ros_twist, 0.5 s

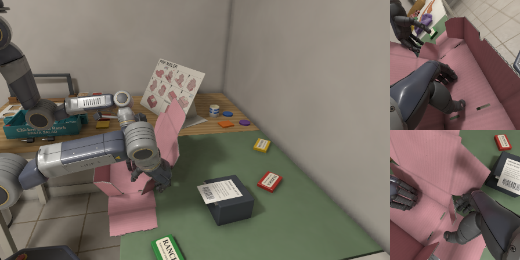R 533 -49 81, -48 35 -80, 87 33 -38, 61, tips 15 9 124, 20 85 125, 4 84 125, -13 85 122, -27 84 111. L 464 135 17, 4 0 -100, -22 98 -1, 53, tips 15 -13 124, 21 -80 125, 4 -81 125, -12 -81 122, -28 -83 109. Base. Camera 579 -648 554, 14 88 -45, 99 -14 4

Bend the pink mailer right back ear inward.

right_twist: {linear: {x: -0.041, y: 0.088, z: 0.014}, angular: {x: 0.02, y: -0.33, z: -0.10}}
right_gripper: {position: 0.060}
right_thumb: {thumb_x: 0.000, thumb_y: 0.000, thumb_z: 0.000}
right_index: {index_x: 0.001, index_y: -0.003, index_z: 0.002}
right_middle: {middle_x: 0.000, middle_y: 0.000, middle_z: 0.000}
right_ring: {ring_x: 0.000, ring_y: 0.000, ring_z: 0.000}
right_little: {little_x: 0.000, little_y: 0.000, little_z: 0.000}
left_twist: {linear: {x: 0.000, y: 0.001, z: -0.001}, angular: {x: 0.00, y: 0.00, z: 0.00}}
left_gripper: {position: 0.050}
left_thumb: {thumb_x: 0.000, thumb_y: 0.000, thumb_z: 0.000}
left_index: {index_x: 0.002, index_y: 0.000, index_z: -0.001}
left_middle: {middle_x: 0.000, middle_y: 0.000, middle_z: 0.000}
left_ring: {ring_x: 0.000, ring_y: 0.000, ring_z: 0.000}
left_little: {little_x: 0.000, little_y: 0.000, little_z: 0.000}
cmd_vel: {linear: {x: 0.000, y: 0.000}, angular: {z: 0.000}}
